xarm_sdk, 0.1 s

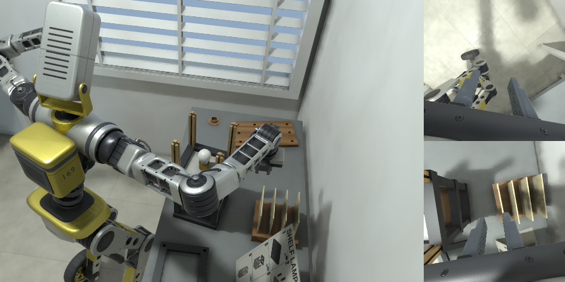R 340 -531 320, 24 6 -97, 41 -91 5, 26. L 299 300 355, -1 0 -100, 86 -50 -1, 46. Base. Camera -444 -797 1245, 61 36 -70, 55 -83 5
right.set_servo_cartesian([339.8, -531.2, 320.2, 177.1, -14.0, 24.7])
right.set_gripper_position(201)
left.set_servo_cartesian([299.3, 300.3, 355.1, -179.6, 0.2, 59.8])
left.set_gripper_position(352)
base.move(0.0, 0.0, 0.0)

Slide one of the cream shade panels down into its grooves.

right.set_servo_cartesian([346.6, -538.8, 268.0, 177.7, -13.2, 24.5])
left.set_servo_cartesian([299.2, 300.2, 355.2, -179.6, 0.2, 59.8])
